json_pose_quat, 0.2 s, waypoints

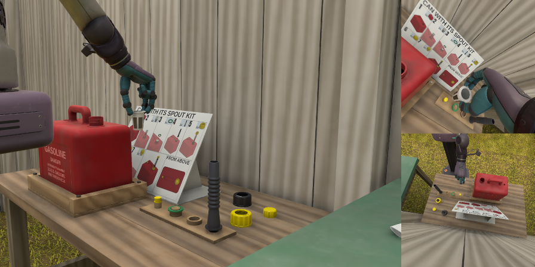R 558 160 293, 2 -7 -100, 99 -10 2, 38, tips 15 18 124, 24 72 126, 7 71 125, -10 40 64, -21 39 58. Base. Camera -177 -590 390, 80 58 -16, 59 -81 0
{"arm": {"position": [0.558, 0.160, 0.293], "rotation": [0.033, 0.741, 0.671, -0.019], "gripper": 0.038, "thumb": [0.015, 0.018, 0.124], "index": [0.024, 0.072, 0.126], "middle": [0.007, 0.071, 0.125], "ring": [-0.010, 0.040, 0.064], "little": [-0.021, 0.039, 0.058]}, "base": [0.000, 0.000, 0.000]}

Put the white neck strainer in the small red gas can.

{"arm": {"position": [0.557, 0.228, 0.322], "rotation": [0.032, 0.740, 0.671, -0.020], "gripper": 0.036, "thumb": [0.015, 0.020, 0.124], "index": [0.024, 0.070, 0.126], "ring": [-0.010, 0.040, 0.065], "little": [-0.021, 0.039, 0.059]}}
